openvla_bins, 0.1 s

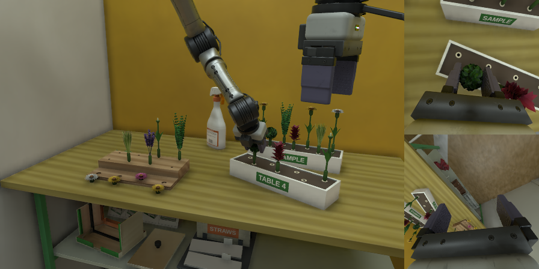R 187 -66 464, -1 96 28, -63 22 -74, 94. L 178 36 1051, 33 60 73, 85 15 -51, 41. Base. Camera 454, 1 -96 -28

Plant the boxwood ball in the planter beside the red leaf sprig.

128 128 128 128 128 128 255 128 131 129 128 129 128 86 128 128 128
